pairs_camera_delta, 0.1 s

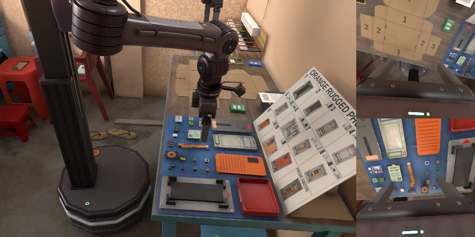R 79 22 786, -6 78 63, -6 62 -78, 110. L 132 -393 1025, -6 80 60, 16 60 -78, 110. Base. Camera 607, 6 -80 -60

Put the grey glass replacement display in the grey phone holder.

R: position x=+3 y=+3 z=+10 rotation rx=-1.5 ry=-1.1 rz=-0.5 | L: position x=+0 y=+0 z=+0 rotation rx=+0.0 ry=+0.0 rz=-0.1 | base forward=+0 left=+0 turn_left=+0.0
